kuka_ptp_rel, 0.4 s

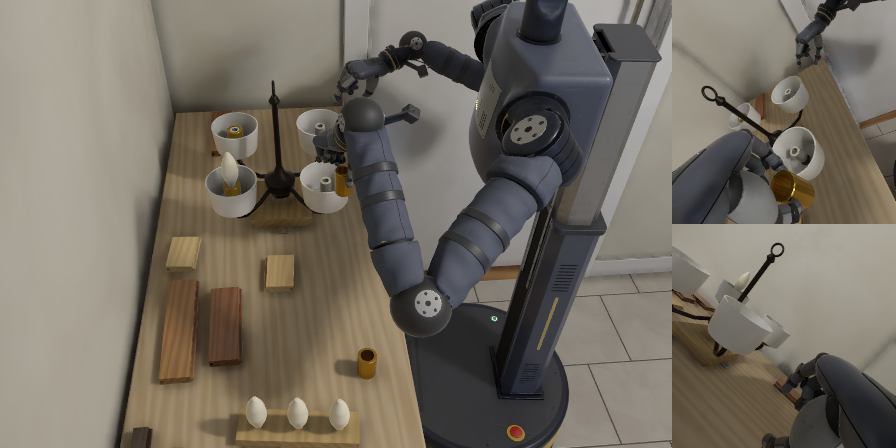R joints -29 24 35 131 78 -55 -40, 393 -324 962, 47 24 -85, 76 38 53, 32, tips 15 14 124, 15 79 126, 6 44 74, -10 40 66, -21 39 60. L joints 54 46 -36 131 84 -88 5, 394 117 1092, -1 1 -100, -40 92 1, 17, tips 15 -25 124, 14 -69 125, 6 -45 63, -10 -43 56, -22 -42 51. Torso joints 737. Base. Camera 389 1093 1894, 2 -72 -69, -100 -3 0

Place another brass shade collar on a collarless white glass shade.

L: PTP_REL {A1 8.12, A2 -16.20, A3 -10.26, A4 -6.53, A5 -10.74, A6 -2.81, A7 10.93}
L: GRIP(2.2)
